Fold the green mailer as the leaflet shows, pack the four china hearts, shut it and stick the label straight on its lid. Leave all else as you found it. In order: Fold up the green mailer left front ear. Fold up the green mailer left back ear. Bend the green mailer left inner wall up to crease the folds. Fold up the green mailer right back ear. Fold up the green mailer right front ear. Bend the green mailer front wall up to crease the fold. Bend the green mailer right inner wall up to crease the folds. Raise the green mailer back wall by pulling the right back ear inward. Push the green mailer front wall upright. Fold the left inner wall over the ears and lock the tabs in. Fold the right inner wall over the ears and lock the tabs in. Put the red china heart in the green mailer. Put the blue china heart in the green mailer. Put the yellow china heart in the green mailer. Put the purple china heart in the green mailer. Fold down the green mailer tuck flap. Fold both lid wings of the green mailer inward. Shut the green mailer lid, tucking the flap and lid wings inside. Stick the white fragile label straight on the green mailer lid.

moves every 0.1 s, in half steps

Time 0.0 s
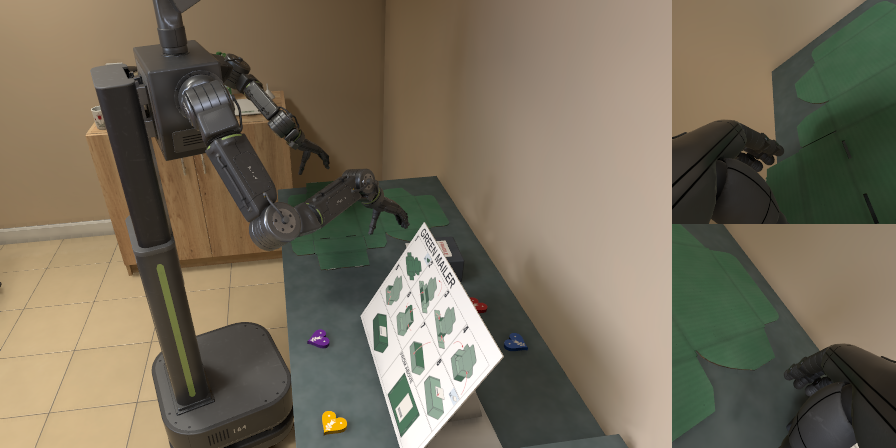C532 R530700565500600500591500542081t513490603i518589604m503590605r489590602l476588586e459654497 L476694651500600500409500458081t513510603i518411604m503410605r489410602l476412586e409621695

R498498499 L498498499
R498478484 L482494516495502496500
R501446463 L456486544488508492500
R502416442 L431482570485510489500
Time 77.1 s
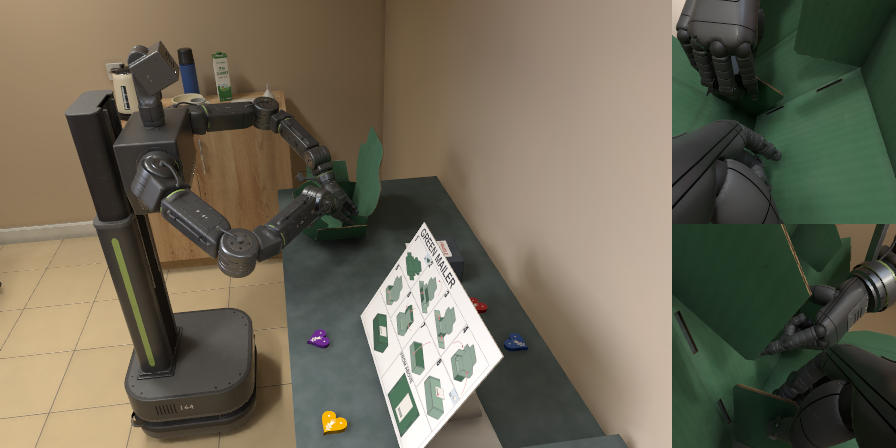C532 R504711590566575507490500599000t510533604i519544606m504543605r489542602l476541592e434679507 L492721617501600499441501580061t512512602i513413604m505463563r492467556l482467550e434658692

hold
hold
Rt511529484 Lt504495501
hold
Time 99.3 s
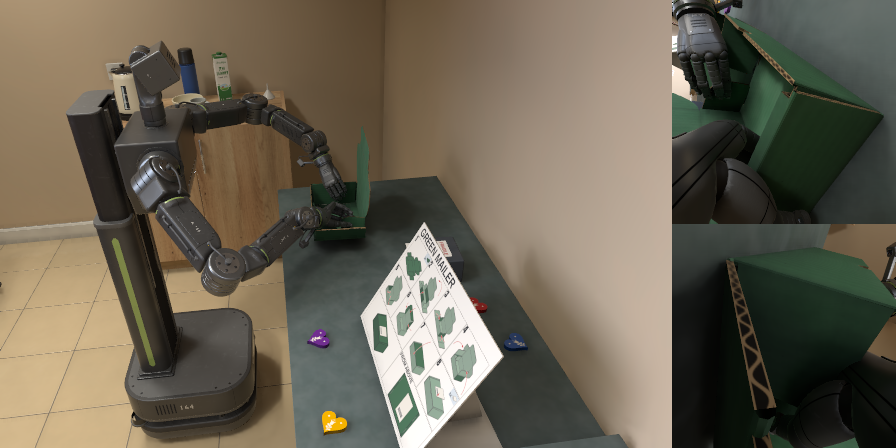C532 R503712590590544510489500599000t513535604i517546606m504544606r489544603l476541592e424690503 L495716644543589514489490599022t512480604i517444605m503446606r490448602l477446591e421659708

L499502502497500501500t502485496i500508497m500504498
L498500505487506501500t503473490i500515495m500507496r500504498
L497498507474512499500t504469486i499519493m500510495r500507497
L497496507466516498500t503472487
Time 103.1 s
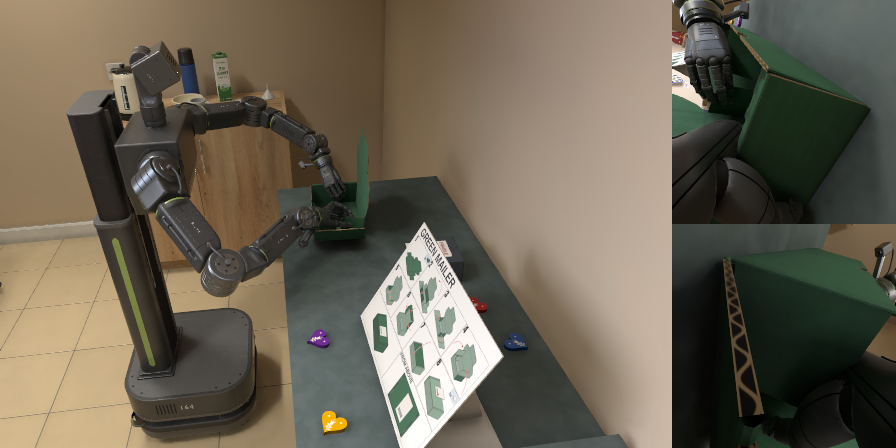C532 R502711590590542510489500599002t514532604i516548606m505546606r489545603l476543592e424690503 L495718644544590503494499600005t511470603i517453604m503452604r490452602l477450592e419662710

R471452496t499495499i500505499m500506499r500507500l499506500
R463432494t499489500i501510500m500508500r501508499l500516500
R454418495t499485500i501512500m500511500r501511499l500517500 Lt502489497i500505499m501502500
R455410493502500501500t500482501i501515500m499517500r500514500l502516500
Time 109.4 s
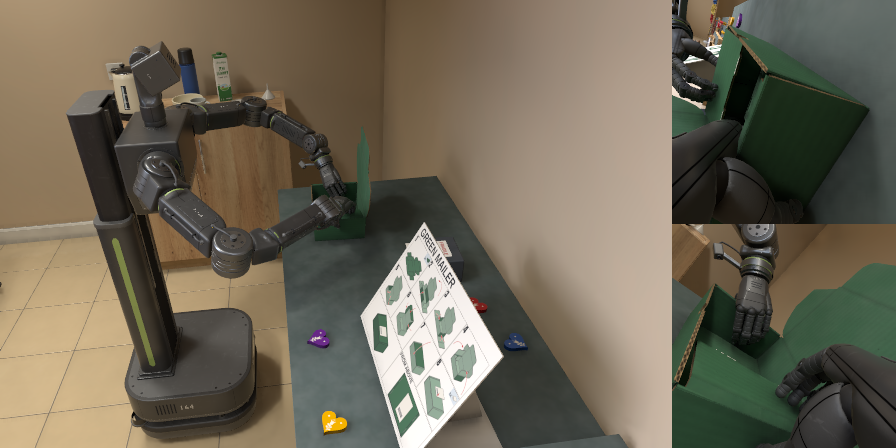C532 R497707590514591539530459586041t512513604i518566605m503568605r489566602l477566592e432673501 L495718644544590503494499600005t510470603i517453605m504452604r490452602l477450592e419662710

R498518504479484508500
R498518504479484508500t501506500i500497500m501496500r500497499l500499500
R498518504479484508500l500497500
R499516502477484507500t501506500
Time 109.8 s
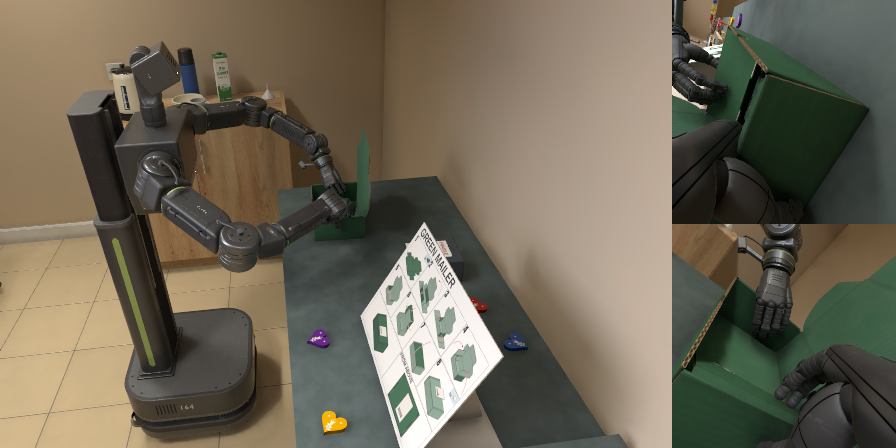C532 R497709590508595529524470593036t512515604i518563605m504565605r489564602l477564592e436672504 L495718644544590503494499600005t511470603i517453605m504452604r490452602l477450592e419662710

R497520501475480506500t501506499r500500501
R498524499472476505500
R498524499471472496500t501507499i500497499m500497500l500497500
R496522498473470488500t501504500
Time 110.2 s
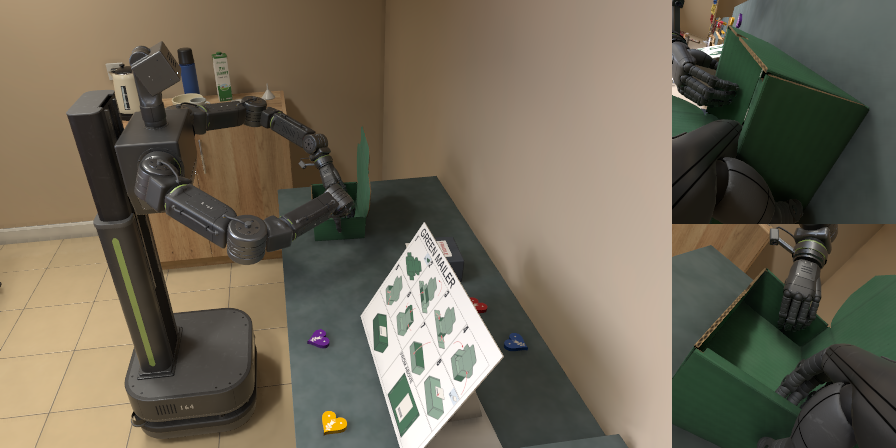C532 R497713589504599515511485598032t512518604i518562605m504564605r489565603l477561592e440670509 L495718644544590503494499600005t511470603i517453605m504452604r490452602l477450592e419662710

R495522496478472475500t501502500i500500499 Lr500501500
R496520494484476467500t501500500i500501500m499499500r500499499
R495516491492482459500e486498478
R495512491496488456500t500499500r500499500
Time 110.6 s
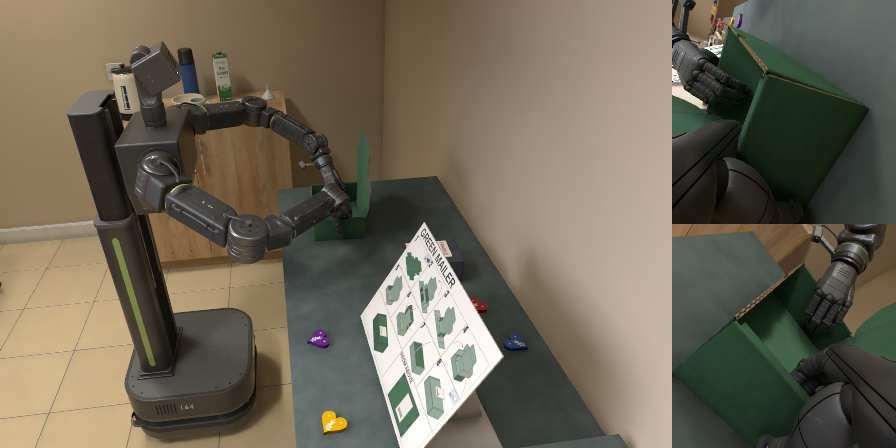C532 R497715589518598508497492600031t513519604i518563605m503563605r489564602l477560592e440670510 L495718644544590503494499600005t511470603i517453605m504452604r489452602l477450592e419662710

R494508493497494457500t500495500i500501500m500502500r500501500l500507500
R494506495497498459500i500501500
R495504498498500471500i500501501
R496502498m501501500
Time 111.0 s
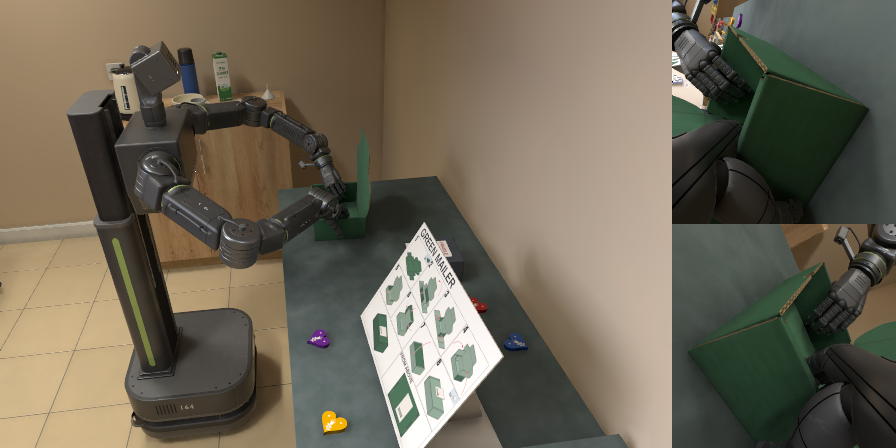C532 R496716588541591507493495600039t513514604i517567605m503565605r489565602l477566592e436670505 L495718644544590503494499600005t511470603i517453605m504452604r489452602l477450592e419662710

hold
Ri500498500
Ri500497500m500499500
hold
R499500502494502499500t500504500i500499499m500495500r500495500l500494500
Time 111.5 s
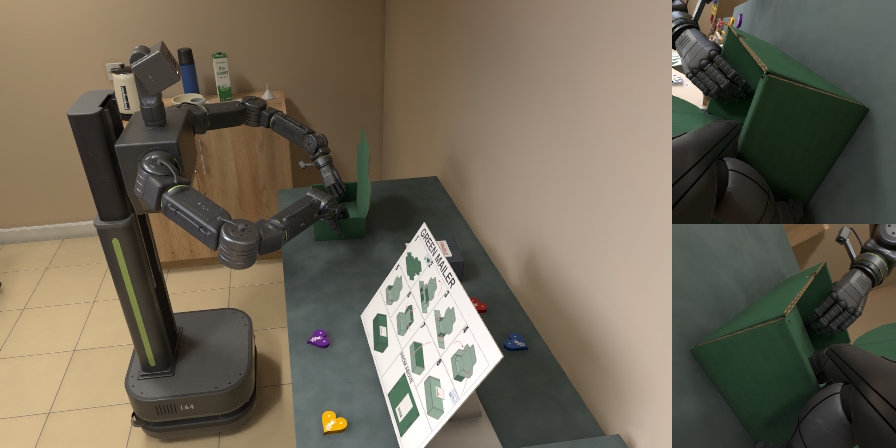C532 R496716588542591507493495600039t513514604i517566606m504565605r489565602l477566592e436670504 L495718644544590503494499600005t511470603i517453605m504452604r489452602l477450592e419662710

R498502504484508497500
R499502506476512496500t500504500m500501500r500495500l500495500
R500502504471514496500t500503500m500502500r500496500l500495500
R501500503477512496500t500503500r500496500l500495500
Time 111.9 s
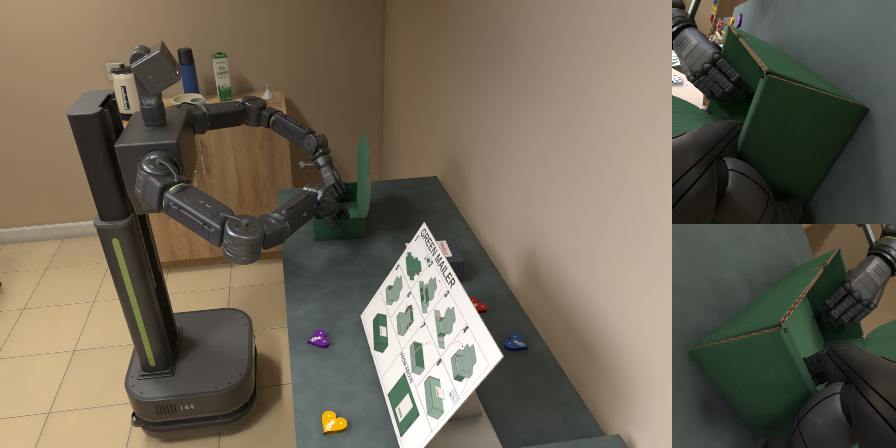C532 R496717588544590493499508600034t513519604i517566605m504565605r489559602l476559592e438668506 L495718644544590503494499600005t511470603i517453605m504452604r489452602l477450592e419662710

Rt500503500i500500501r500501500l500495500
R500498500503500499500t500503501l501495500 Li501505498m499502499
R499498497515492500500t500505499i500496500m500498499r500501500l501506500
R498498495525486503500r500498500
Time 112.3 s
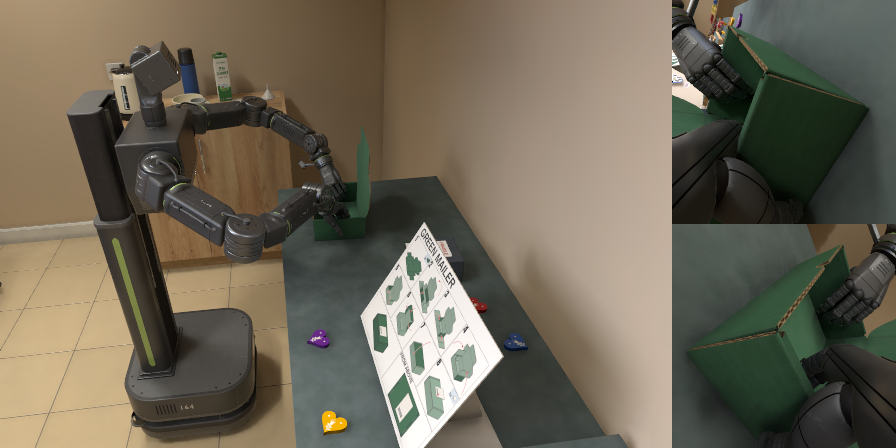C532 R496716588544590495499507600030t513522604i517566605m504565605r489560602l477558592e439668507 L495718644544590503494499600005t511470603i518453604m503452604r489452602l477450592e419662710

R497498492534484502500t500505499i500493499m500496500r500499500l500505500 Li499504499
R497496492537482501500t500505499i500493499m500496500
R497498492537482501500t501506499r500499500
R499500493532484501500t501508498i500494499m500497499l500498500
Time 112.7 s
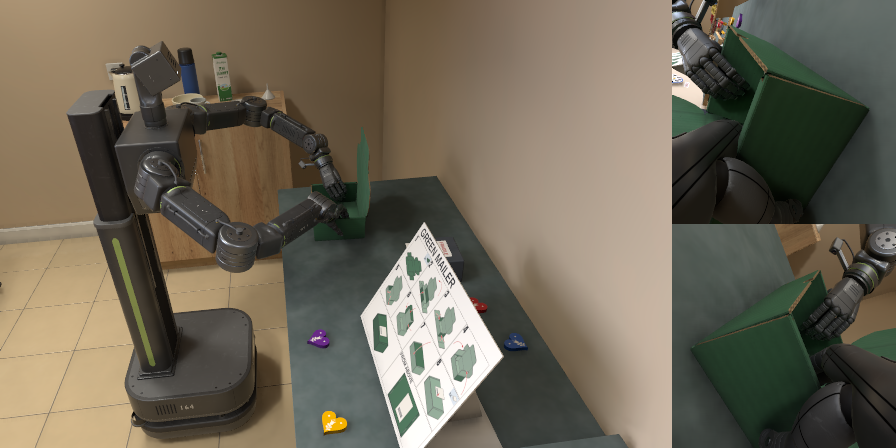C532 R496716588542589517489487599026t513524604i517563605m504561605r489559602l477561592e435671503 L495718644544590503494499600005t511470603i517452605m503452604r489452602l477450592e419662710

R498500495530486502500t501510497i500493499r500499500
R500500496522490501500t501511497i500493499m500497499r500498500
R498500499513494499500t501511497i500493499m500497500
Rt501512497i500493499m500497500r500498500l500499500
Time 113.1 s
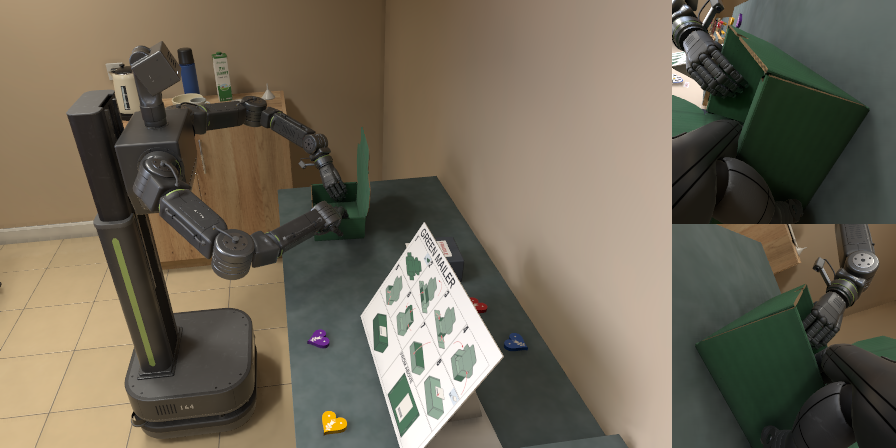C532 R496716587541587529484476596021t513526603i518561605m504559605r489558602l477559592e432675502 L495718644544590503494499600005t511470603i517453605m503452604r489452602l477450592e419662710

Rt501513497i500493499m500497500
Rt502514495i500492498m500496499r500498499l500499500
Rt502516495i499491498r500497499l500498500
Rt502517494i499490498m500495499
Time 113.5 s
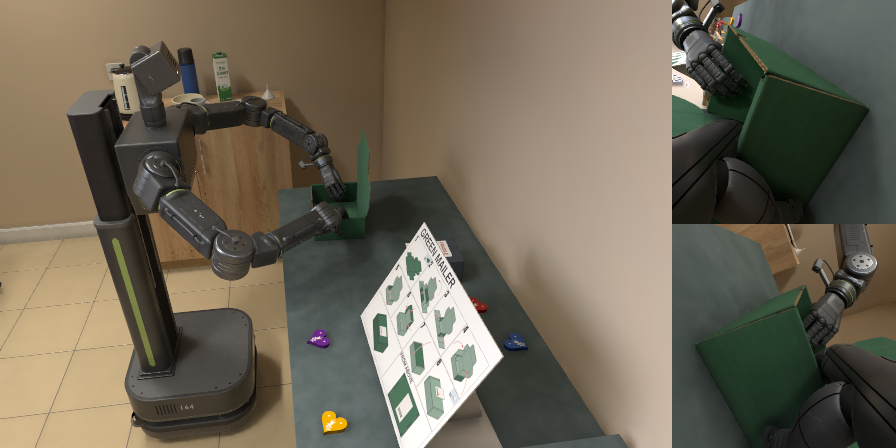C532 R496716587541586529483475595020t513526603i517560605m504558605r489557602l477557592e432675502 L495718644544590503494499600005t511470603i517453605m503452604r489452602l477450592e419662710

Rt502518494
Rt502519493i500489497
Rt502515495i500492498m500496499r501498500
R498500504489506500500t501505499i500497500m500499500r500499500e512480503
R499498506480510500500t500499500i500501500m500501500r500501500l500501500
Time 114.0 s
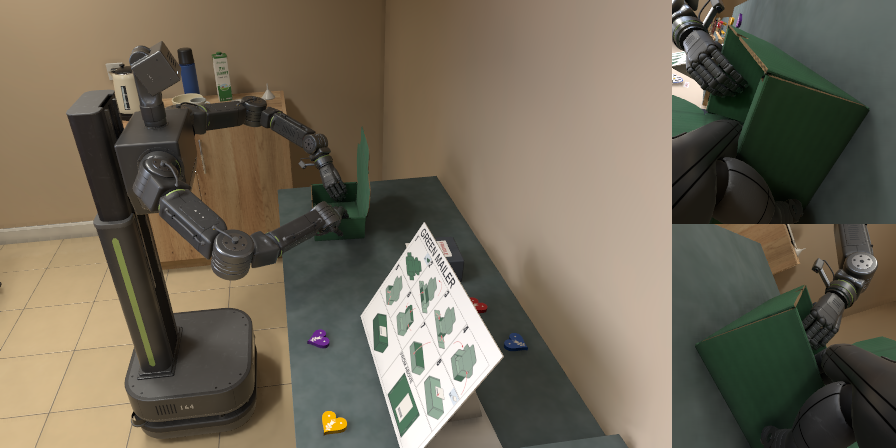C532 R496716587541587528484476596020t513526604i517560605m504558605r489556602l477557592e432675502 L495718644544590503494499600005t510470603i517453605m503452604r489452602l477450592e419662710

R499500508474512499500t500499500i500502500m500502500r500502500l500502500
R499500506474512499500t500499500i500502500m500503500r500503500l500503500
R499502506477512498500i500501500
R500502504478510499500
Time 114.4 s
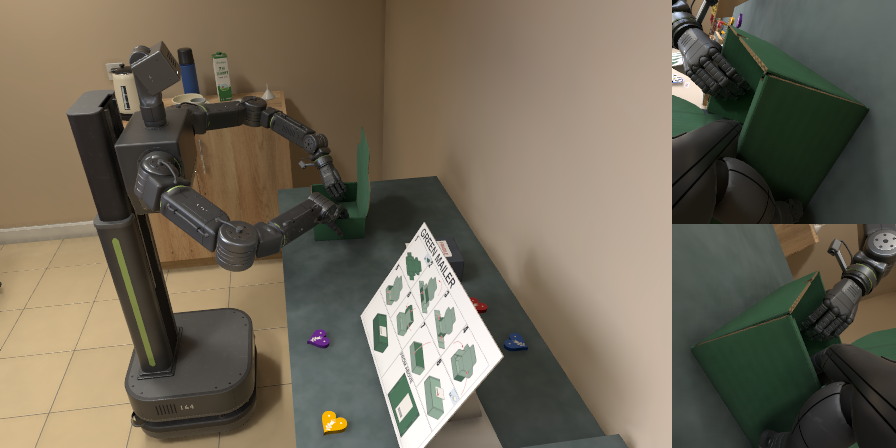C532 R496716588543589515490488599026t513523604i517563605m503561605r489559602l477559592e435670503 L495718644544590503494499600005t510470603i517452605m503452604r489452602l477450592e419662710

R501500503486508498500
Rt500501499
R500500500496502498500
Rt500502499m500499500
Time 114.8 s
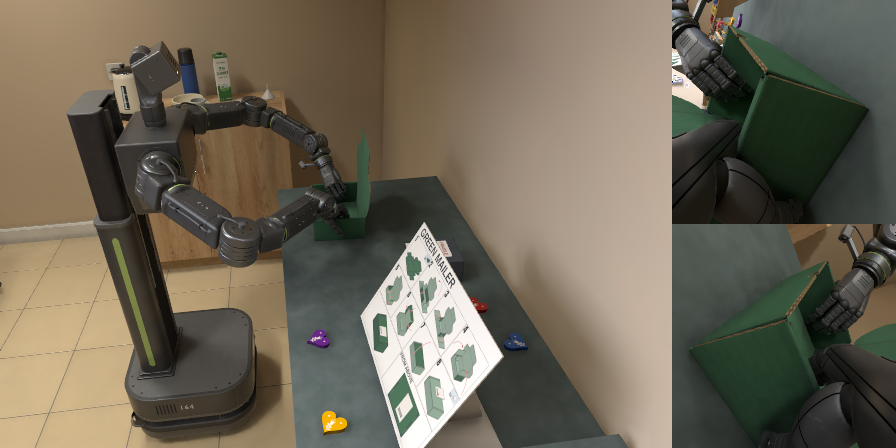C532 R496716588544590506494496600028t513522604i517563605m504562605r489559602l477560592e436668504 L495718644544590503494499600005t510470603i517452605m503452604r489452602l477450592e419662710

hold
hold
R499500502491504500500t501507498i500494499m500497499r500498500l500499500 Lt502489496i500505498m501502500
R501500503482508501500t502519494i500488497m500494498
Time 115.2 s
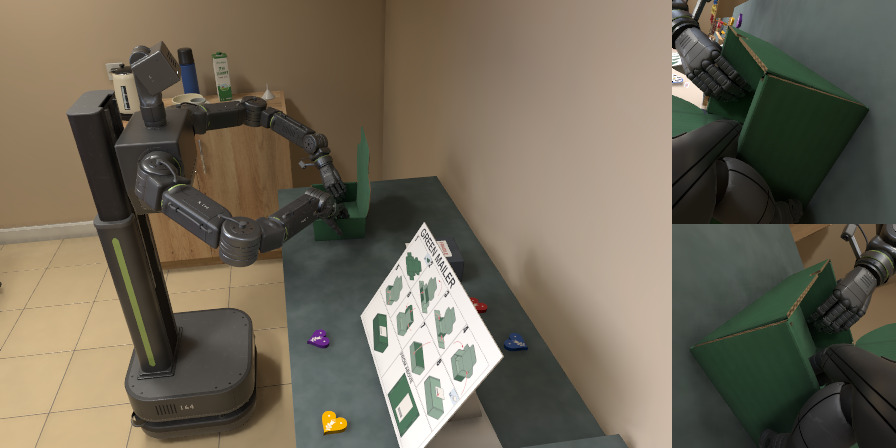C532 R496716588544590503495499600024t513524603i517561605m504560605r489559602l477559592e437668504 L495718644544590503494499600005t510470603i517453605m503452605r489452602l477450592e419662710

R500500504474512499500t503527489i500484496m500492497
R500500504475514497500t502523492i500489498m500495499
Rt503525490i499487497m500495499
R499500502494504499500t503528487i499486497m500494499
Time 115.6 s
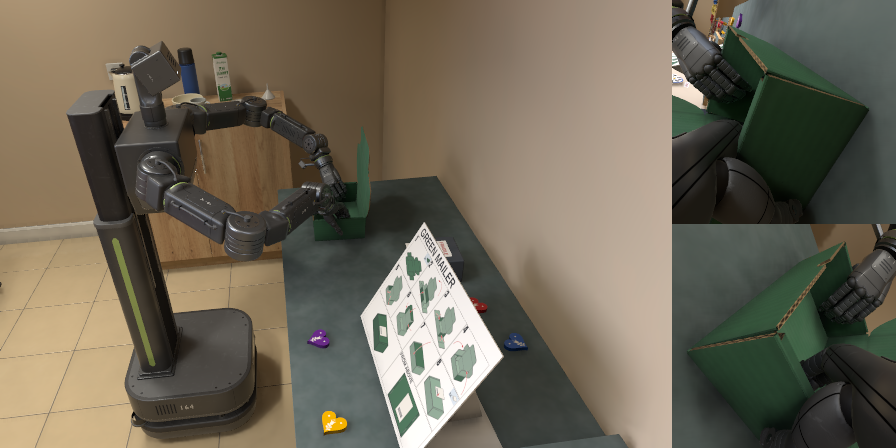C532 R496716588544589490501510599021t513525604i517559604m503559604r489558602l477559592e440666507 L495718644544590503494499600005t510470603i518453605m504452605r489452602l477450592e419662710

R498500499506496501500t504530485i500485496m500493498
R499498497517490501500t504533484i500482495m500490498r500498500l500498500
R497498497528486502500r500497500l500497500
R497496497537482501500t504532484
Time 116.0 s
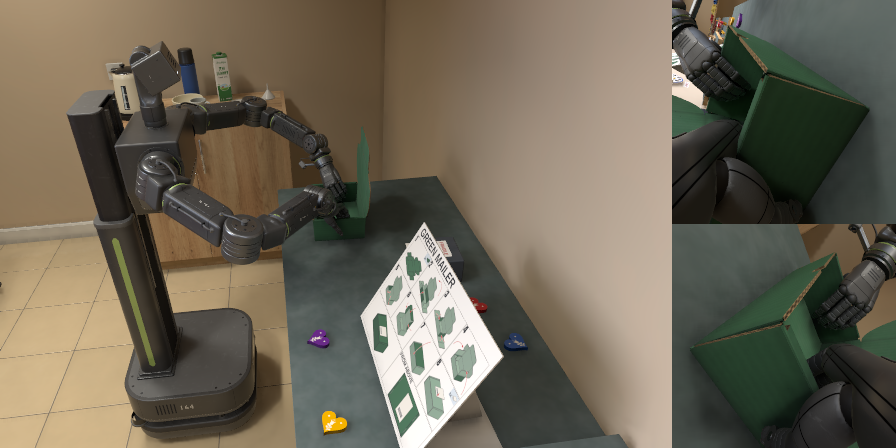C532 R496716588543590502495500600018t513527604i518558605m503557605r489556602l476557592e438667505 L495718644544590503494499600005t510471603i518453604m504452605r489452602l477450592e419662710

R497496497539482502500
R500496496537482501500e477526483 Lt502488496i500504499
R499498497535484500500t503528485 Li500503499
R498498499530486501500t503526487m501494497 Li500502499r500502499
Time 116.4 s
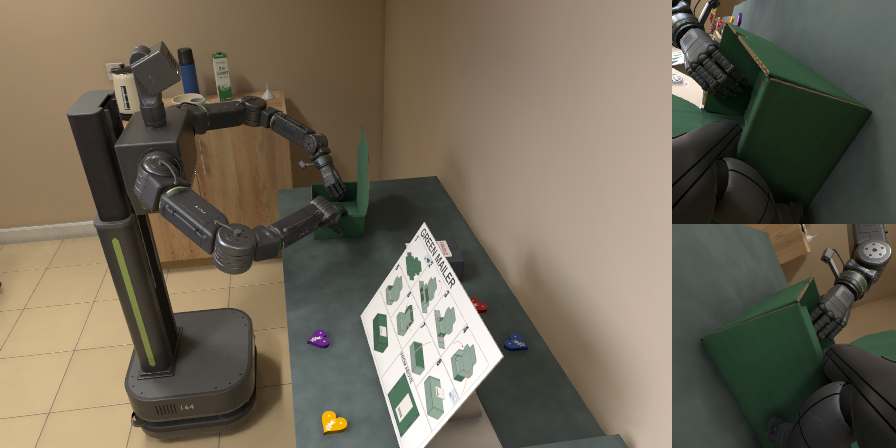C532 R496716587541588523486481597007t513533601i518552604m503553604r489555602l476556592e434671502 L495718645544590504494499600006t510472603i518454604m504453604r490453602l477450592e419662710

R499500502522490499500t503523488m501494497
R498498504i499491497
Rm500497499 Lt503486496
Rt503524487i500492497
hold
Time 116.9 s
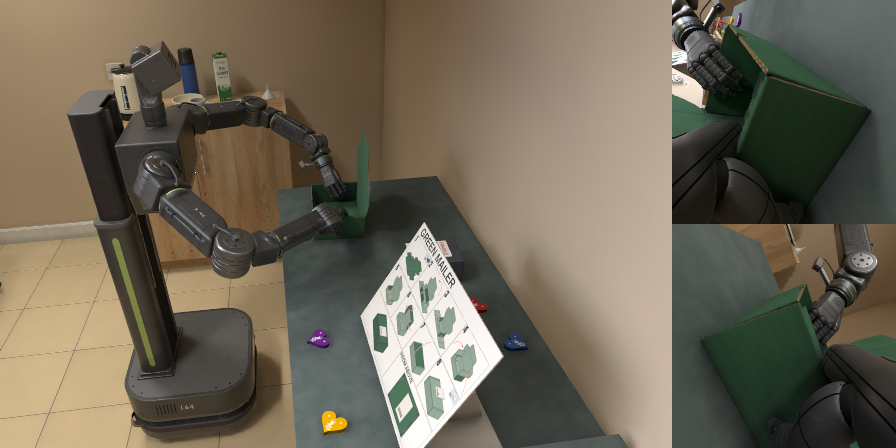C532 R496716587541586529484475596007t513532602i517551603m504552603r489555602l476556592e432674501 L495718645544590504494499600005t510472603i518454604m504453604r489453602l477450592e419662710

hold
R496496505500500500500
R498498505498500499500 Lr500501500
R496498505503498499500
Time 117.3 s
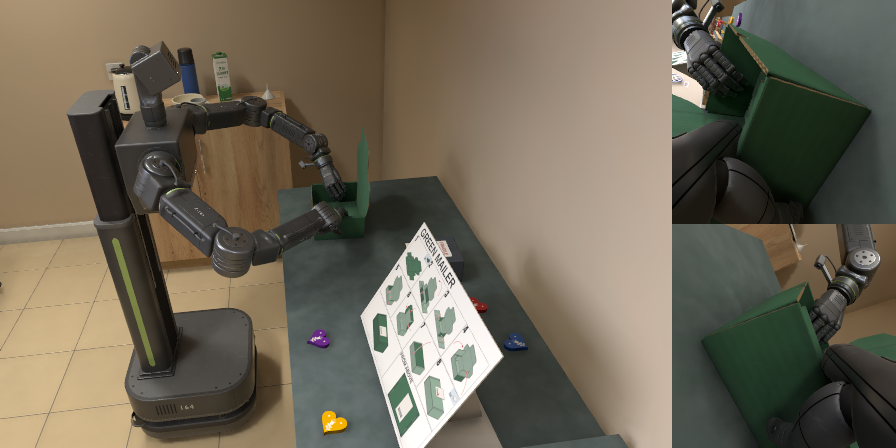C532 R496717587541587527485477596006t513533601i518551603m504552603r489555602l476556592e432673501 L495718645544590504494499600006t510472604i518454604m504453604r489453602l477450592e419662710

R498496505507496499500
R496496505511494500500
hold
hold
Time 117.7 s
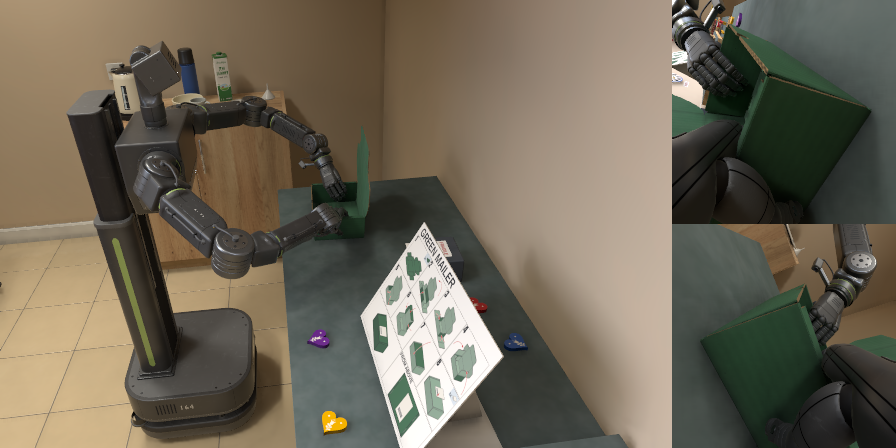C532 R496717587541586530484475595006t513532602i518551603m504551603r489555602l476556592e432674501 L495718645544590504494499600005t510471604i518454604m504453604r489453602l477450592e419662710

hold
Lt503486495
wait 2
R497496507492502499500t501513495i500496499m500498499
R498494510478508499500t499500500i500501500m500499500
R497494512472512498500t500499500m500501500r500501500l500501500e526458512
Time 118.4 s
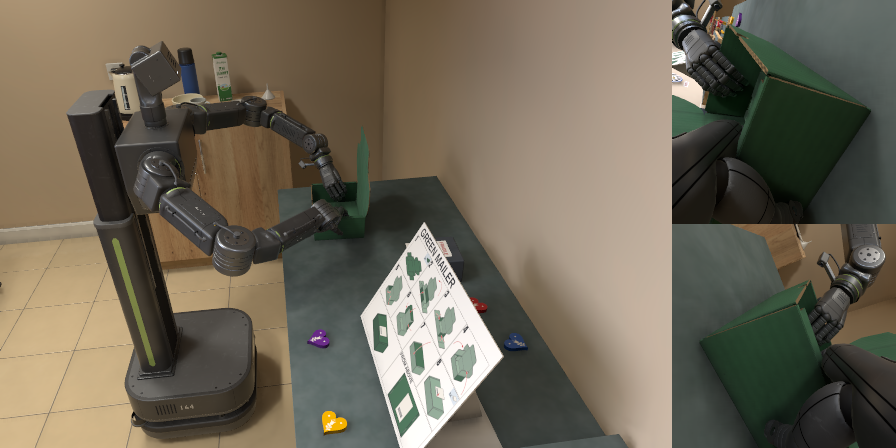C532 R496716587541588522486482597009t512529602i518551603m504551603r489555602l476556592e433672502 L495718645544590504494499600005t510471603i518453604m504453605r489453602l477450592e419662710

R497496512475512497500t500499500i500502500m500502500r500502500l500502500e525462513 Lm500502499
R499498508477512498500t501500499i500503500m500504500r500503500l500503500e522468514 Lr501502499
R499500506479510497500t500501499i500503500m500504500r500504500l500504500e519478515
R498500504486508498500t500495500i500506501m500505501r500505500l500505500
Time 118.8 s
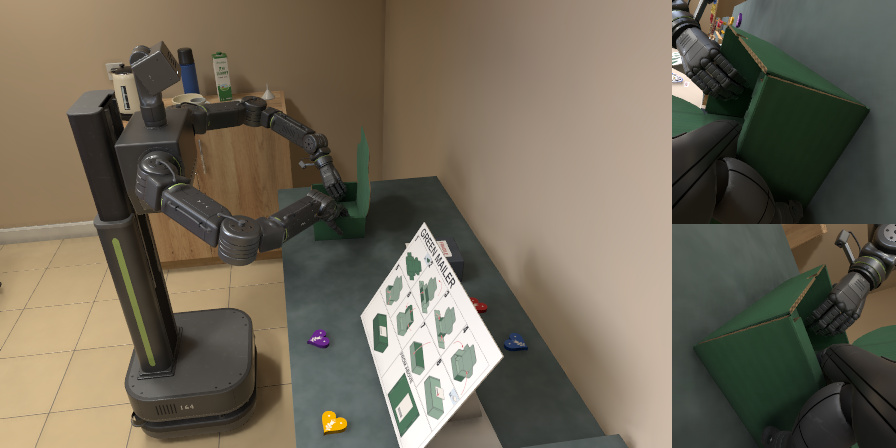C532 R496716588543590508493495600017t512525603i518554603m504555603r489559602l476560592e436667503 L495718645544590503494499600005t510471603i518453604m504453604r490453602l477450592e419662710

Rt500493501m500505501 Lr500501500
Rt500492502i500504502
Rt500495501i500502501m500503501
Rt500498501 Lt504487496r500503499
Ri500501500 L496504498
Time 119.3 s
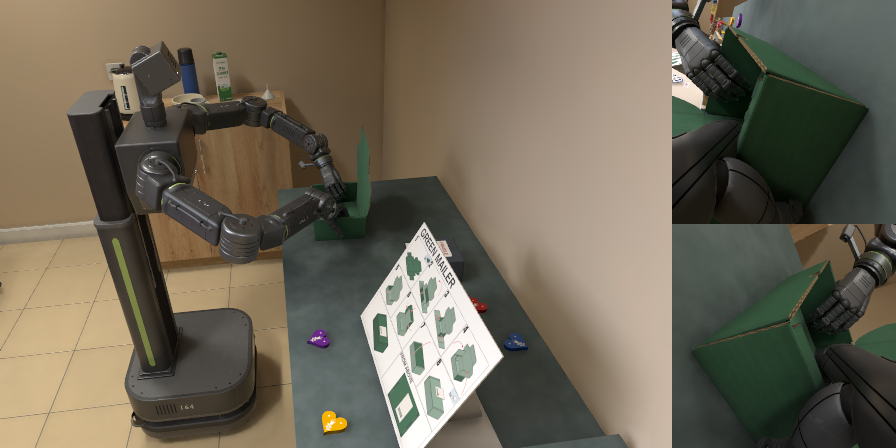C532 R496716588544590506494497600030t512517604i518560605m504561605r489561602l476563592e437666504 L495718644544590503494499600005t511470603i518453604m504452605r489453603l477450592e419662710

hold
hold
R499500497
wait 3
R499498502491504500500t500503500i500498500m500498500r500497500l501497500
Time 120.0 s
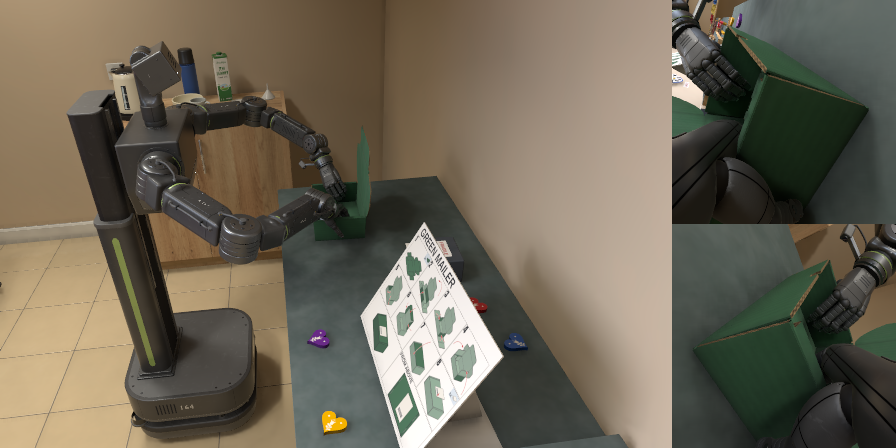C532 R496716588544590506494497600030t512518605i518560605m504561605r489561602l476563592e437666504 L495718644544590503494499600005t510470603i518453604m504452605r489453603l477450592e419662710

R498498504482508501500t500506500i500496500m500495500r500495500l501495500
R500500504474512499500i500496500r500495500l500495500
R500500504475512497500t500505500i500496500m500495500r500495500l500495500
Rt500504500i500495500m500495500r500495500l500495500
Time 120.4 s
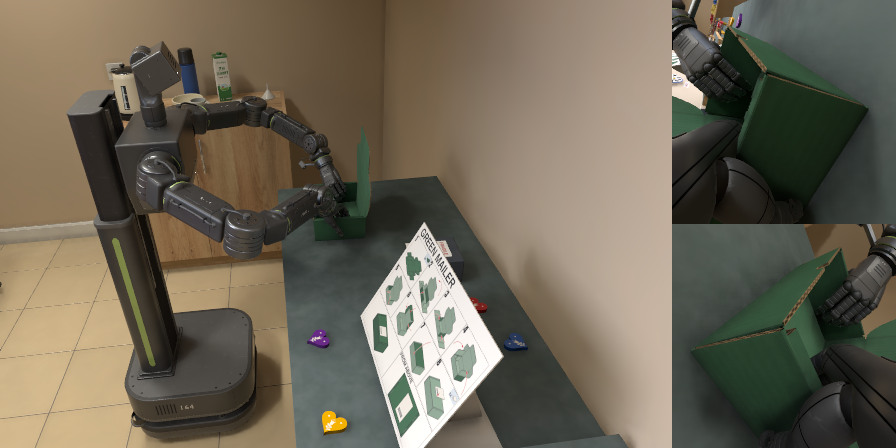C532 R497717588544590493499508600020t512523605i518556605m504556605r489556602l477557592e440664507 L495718644544590503494499600005t511470603i518453604m504452605r489453603l477450592e419662710

R497498501494504499500t500504500m500495500r500495500l500495500
R496498498508496501500t500499500i500495500m500495500r500495500l500495500
R496498498519490502500i500495500m500495500r500495500l500494500 Lm500503498
R498496495530486502500i500495500m500495500r500495500l500494500 Lt503487495
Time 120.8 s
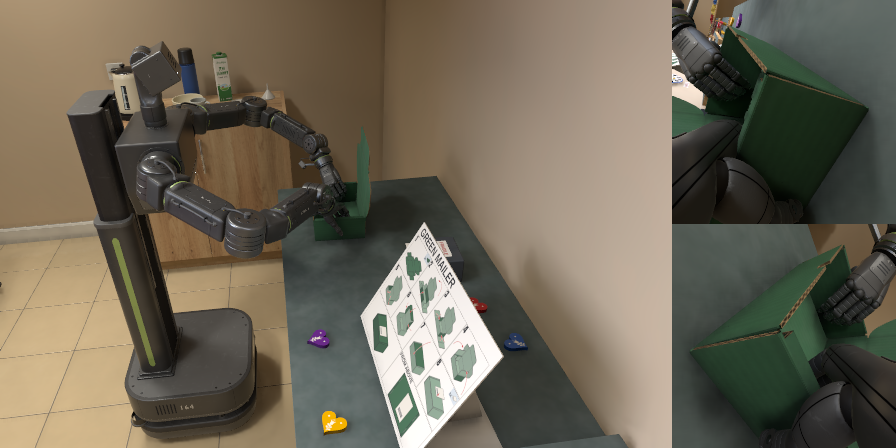C532 R496716588544590494498507600014t512523605i518550605m504549605r489550602l477550592e439664506 L495718644544590503494499600005t511470603i518453604m504452605r489453603l477450592e419662710

R497496492537482501500i500495500m500495500r500495500l500494500
R497496492539482500500i500495500m500495500r500495500
R497500492537482501500i500495500m500495500r500496500 Lt503488496
R499500493535484500500t501510498i500497499m500498499r500495500l500497500
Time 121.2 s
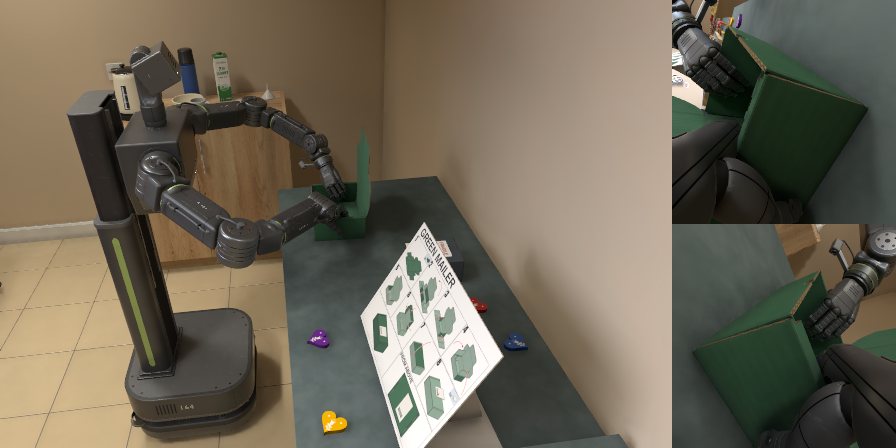C532 R496716588542589517488487598010t512522605i518545606m504545606r489545603l476545592e435668502 L495718644544590503494499600005t510470603i518452604m504452604r489452603l477450592e419662710

R499502493532486501500t503524492i499491495m500496496r501496498l501498499
R501502494524490500500t505535483i499485491m500493494r502494497l502497499
R500500496t505536482i499484491m501492495r502493497l502495498
Rm501491496r501493497
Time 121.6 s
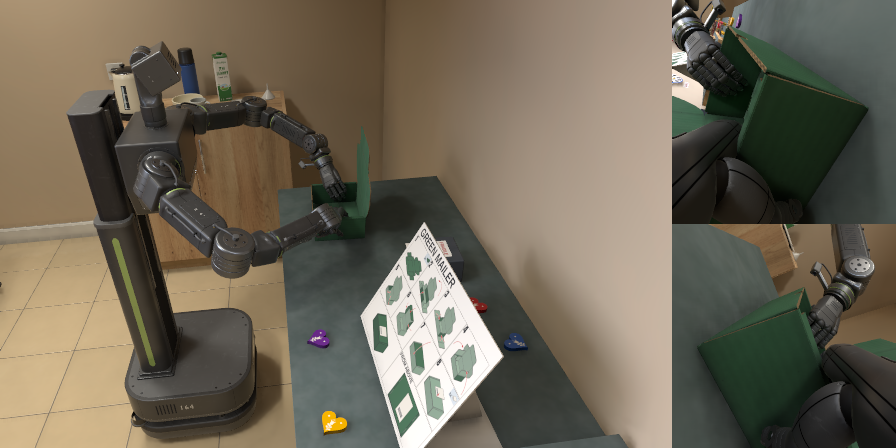C532 R496716587540586532482473595004t512526604i516543604m503544604r490544603l476546593e432674501 L495718644544590503494499600005t510470603i518452604m504452604r489453603l477450592e419662710

hold
hold
Rr502493496
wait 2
R499504502491508500500t503529487i500488495m500493496r500494497l503494498e510480502
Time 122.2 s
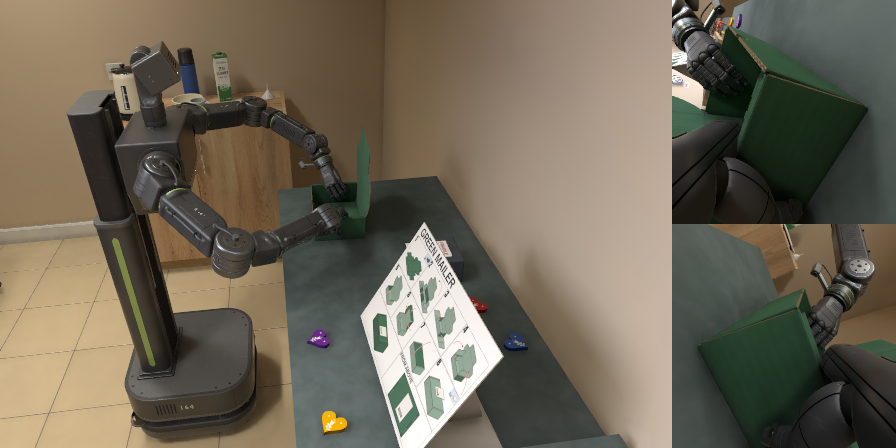C532 R496716587540586532481474595004t512526604i516543604m504543605r490544603l476546593e432674501 L495718644544590503494499600005t510470603i518452604m504452604r489453603l477450592e419662710

R500508504480512500500t503525490i501490496m500494497r500495497
R499516506476514500500t502522492i502492497m500495497r500495498
R500524504478512499500t502520493i502493497l502495498
R498532504t502519494i499495498m500496498r501496498
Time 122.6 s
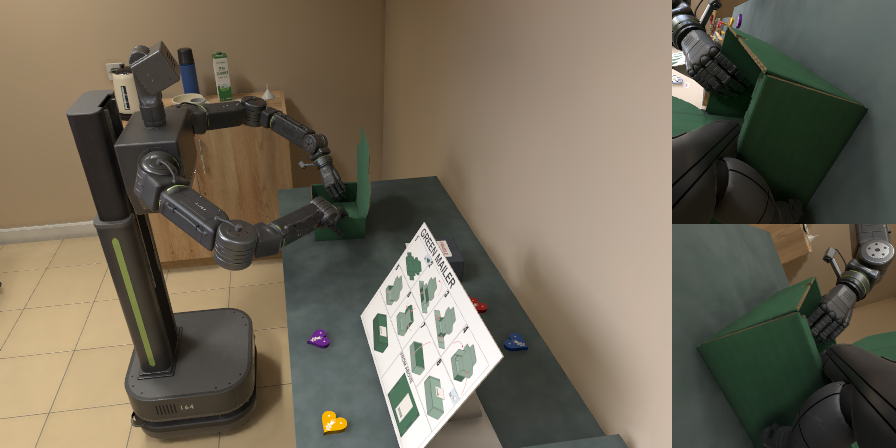C532 R496717588543588519487485598004t512526604i518543604m504543604r489543602l477544592e435668502 L495718644544590503494499600005t510470603i518452604m504452604r489452603l477450592e419662710

R499536502t502518494i499496498r501496498
R500538500i499494497m500497499r501497499l501498499
R500534500t504517495
Ri499494498
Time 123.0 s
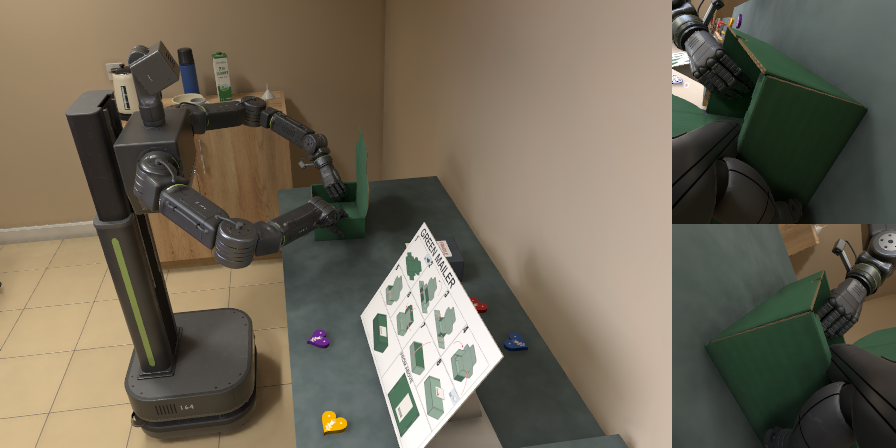C532 R496719588544589516489488599004t509526604i518543604m504543605r489544603l476544592e435668503 L495718644544590503494499600005t510470603i518452604m504452604r489452603l477450592e419662710

Rt505516495l501498500
R502520501497502501500
R502512501493504501500
R500506504482508501500
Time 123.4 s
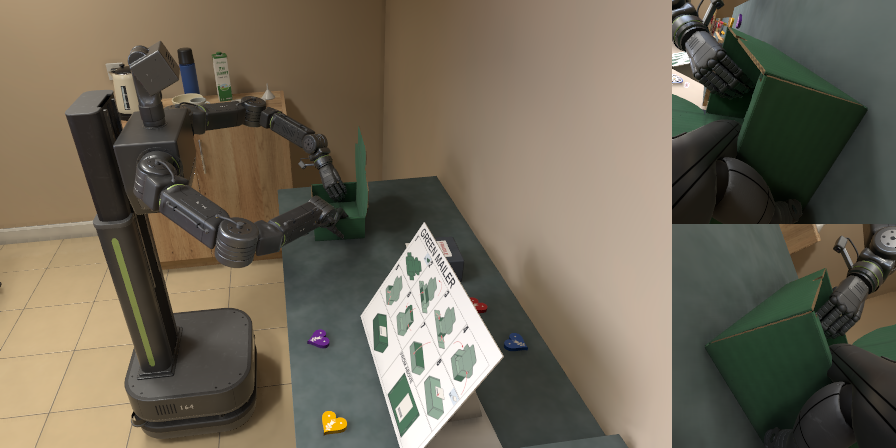C532 R496719588543589514490489599005t509526604i517543605m504543605r489544603l476545592e436668503 L495718644544590503494499600005t510470603i518452604m504452604r489452603l477450592e419662710

R502504505476512500500
R502502505478512499500
hold
hold
